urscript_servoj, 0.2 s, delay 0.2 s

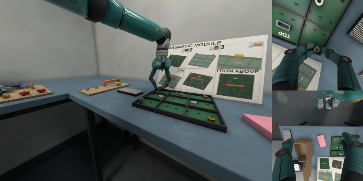R joints 144 77 -63 129 137 -101 2, 290 -150 1085, 0 0 -100, 0 100 0, 126, tips 0 -75 146, 12 74 147, -12 74 147. L joints 121 53 -98 67 -73 77 149, 640 201 835, 1 0 -100, -37 93 0, 19, tips 0 19 145, 12 -17 147, -12 -18 147. Torso joints 372. Base. Head 33 16. Camera 172 50 942, 81 52 -27, 54 -84 0
servoj([2.5118, 1.3404, -1.0946, 2.2508, 2.3843, -1.7643, 0.0405]) # right
rq_move(0) # right
set_thumb([0.000, -0.075, 0.146]) # right
set_index([0.012, 0.074, 0.147]) # right
set_middle([-0.012, 0.074, 0.147]) # right
servoj([2.1143, 0.9319, -1.7131, 1.1735, -1.2669, 1.3419, 2.5941]) # left
rq_move(216) # left
set_thumb([0.000, 0.019, 0.145]) # left
set_index([0.012, -0.017, 0.147]) # left
set_middle([-0.012, -0.018, 0.147]) # left
set_torso([0.372])
set_base([0.000, 0.000, 0.0000])
set_head([0.5687, 0.2726])

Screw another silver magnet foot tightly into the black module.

servoj([2.1193, 0.9301, -1.7240, 1.1723, -1.2600, 1.3390, 2.7907]) # left
rq_move(225) # left
set_thumb([0.000, 0.016, 0.145]) # left
set_index([0.012, -0.013, 0.147]) # left
set_middle([-0.012, -0.014, 0.147]) # left
set_head([0.5662, 0.2725])
